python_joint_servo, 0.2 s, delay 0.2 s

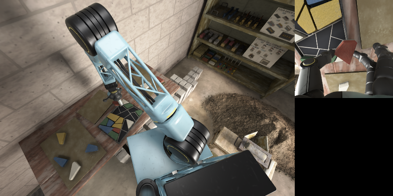R joints -33 51 -8 115 24 14 -18, 583 259 101, 4 1 -100, 92 39 4, 52, tips 0 -39 176, 30 95 176, 0 37 178, -30 95 176. Torso joints 748. Base. Camera 5 183 1024, 49 -17 -85, -32 -95 0
arm.servo_j([-0.574, 0.887, -0.134, 2.000, 0.414, 0.242, -0.309])
arm.gripper.move(0.052)
arm.move_thumb(0.000, -0.039, 0.176)
arm.move_index(0.030, 0.095, 0.176)
arm.move_middle(0.000, 0.037, 0.178)
arm.move_ring(-0.030, 0.095, 0.176)
torso.move(0.748)
base.move(0.000, 0.000, 0.000)

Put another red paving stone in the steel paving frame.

arm.servo_j([-0.583, 0.898, -0.053, 2.032, 0.262, 0.186, -0.490])
arm.gripper.move(0.038)
arm.move_thumb(0.000, -0.023, 0.172)
arm.move_middle(0.000, 0.013, 0.171)
